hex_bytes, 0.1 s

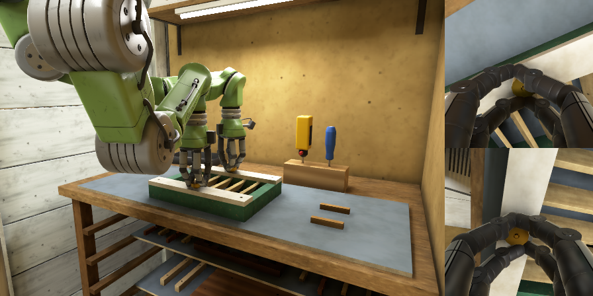R -69 233 729, 0 100 0, 35 0 94, 0, tips 19 -6 147, 18 1 145, -18 9 148, -18 0 144. L 26 233 886, 0 100 0, 52 0 -85, 0, tips 20 0 145, 18 -10 149, -18 1 144, -18 9 148. Base. Camera 310, 0 20 98, 100 1 0

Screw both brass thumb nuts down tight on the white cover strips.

7FE8018068007FF6FDFFF8007C18138008488188008478188007C08138008008007FF7FD6EDFF080684180E8007BA8138007B9812800840813800800800
